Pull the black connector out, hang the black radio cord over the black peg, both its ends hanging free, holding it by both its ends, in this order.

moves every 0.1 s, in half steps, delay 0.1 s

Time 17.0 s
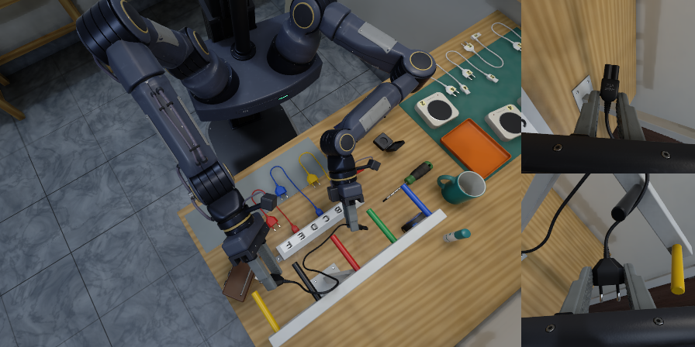C569 R501662255551543425471427438034e431599357 L553702288521552417510414449018e597672392

R503584500527502486500 L456510458497494510500e443572457
R503572498528502488500 L452512453499494508500e437558456
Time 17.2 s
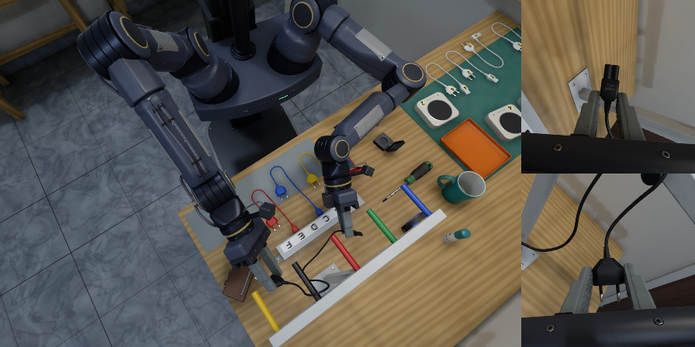C569 R501672254553546429466435432034e431603352 L549703283521552417514414450018e593679388

R504564499528500488500 L453512454500494507500e440530456
R504562499528498488500 L453510454500496507500
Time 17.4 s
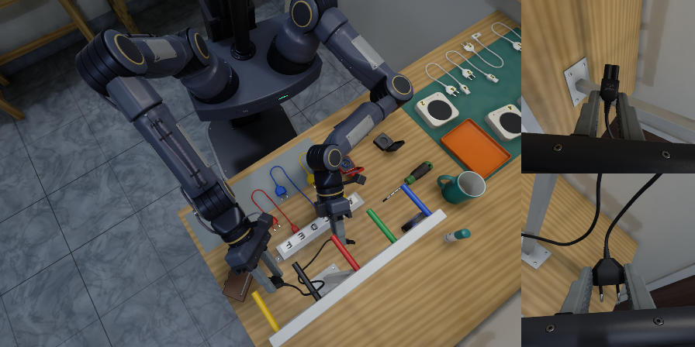C569 R502679254554551433463444426034e428607347 L544705278521552417518415451018e587685383

R504562499528498488500 L452510453499496506500
R504562499528500488500 L450510452499496508500
